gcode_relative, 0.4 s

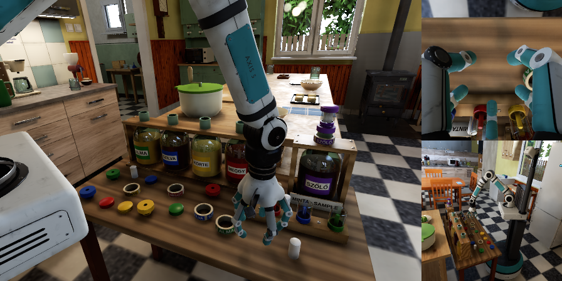R 504 -162 69, 0 0 -100, 56 83 0, 78, tips 0 -47 147, 45 -14 146, 27 37 146, -27 38 146, -44 -15 146. Base. Camera 117 -390 491, 65 65 -40, 69 -72 -3

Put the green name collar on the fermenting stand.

G91 G1 X-10.7 Y5.8 Z2.2 A0.0 B0.1 C0.8 S77.9
